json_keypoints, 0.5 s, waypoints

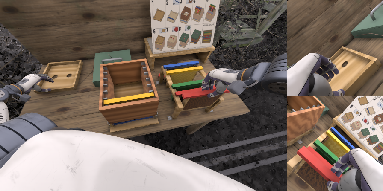R 444 -146 208, 0 0 -100, 79 61 0, 15, tips 15 30 125, 21 60 126, 4 59 125, -13 56 122, -28 55 109. L 318 682 67, 42 7 -90, -89 -14 -43, 37, tips 15 -21 125, 21 -72 125, 4 -73 125, -12 -73 122, -28 -75 110. Base. Head 19 57. Camera 117 22 570, 52 17 -84, 32 -95 0
{"right": {"points": [444.3, -145.6, 327.6, 430.4, -156.4, 207.6, 458.1, -135.2, 207.6], "thumb": [15.4, 29.6, 124.5], "index": [20.5, 60.4, 126.0], "middle": [4.4, 58.6, 125.3], "ring": [-12.8, 55.8, 121.9], "little": [-27.7, 54.8, 108.7]}, "left": {"points": [268.0, 673.5, 176.0, 293.1, 677.5, 55.4, 343.7, 685.7, 79.5], "thumb": [15.3, -20.8, 124.6], "index": [21.2, -72.4, 125.3], "middle": [4.1, -72.6, 125.3], "ring": [-12.3, -72.9, 121.6], "little": [-27.6, -74.7, 109.5]}, "base": [0.0, 0.0, 0.000], "head": [0.325, 0.993]}

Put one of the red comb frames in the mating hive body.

{"right": {"points": [439.8, -129.2, 452.0, 431.4, -135.6, 332.0, 447.7, -123.1, 332.0], "thumb": [16.1, 49.9, 118.5], "index": [20.8, 48.1, 121.9], "middle": [4.6, 53.8, 123.3], "ring": [-11.8, 51.8, 119.9], "little": [-27.6, 54.7, 108.7]}, "left": {"points": [268.2, 673.6, 175.9, 293.2, 677.7, 55.2, 343.9, 685.9, 79.3], "thumb": [15.4, -20.6, 124.1], "index": [21.1, -72.1, 125.4], "middle": [4.0, -72.0, 125.3], "ring": [-12.4, -72.5, 121.6], "little": [-27.6, -74.6, 109.5]}, "base": [0.1, -0.1, 0.000]}
